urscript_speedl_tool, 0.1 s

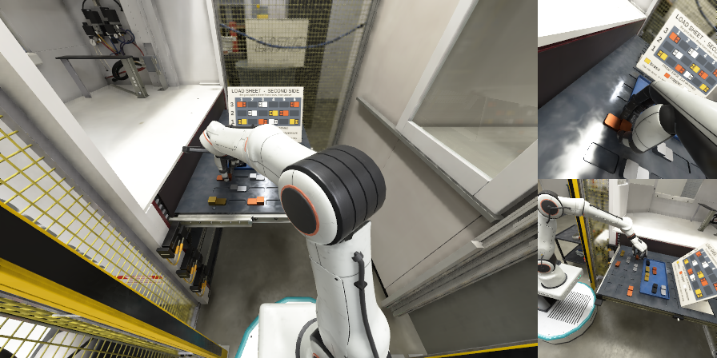R -187 527 614, -5 100 -1, 0 1 100, 24, tips 22 44 176, 33 88 178, 9 89 177, -14 61 79, -31 60 72. Base. Head 0 42. Camera 562, 0 67 74, 100 0 0

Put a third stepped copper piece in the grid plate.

speedl(in_tool([0.000, 0.000, 0.000, -0.01, -0.03, 0.00]), a=5)
rq_move(239)
set_thumb([0.000, 0.000, 0.000])
set_index([0.000, 0.000, 0.000])
set_middle([0.000, 0.000, 0.000])
set_ring([0.000, 0.000, 0.000])
set_little([0.000, 0.000, 0.000])
set_base([0.000, 0.000, 0.00])
set_head([0.00, 0.00])
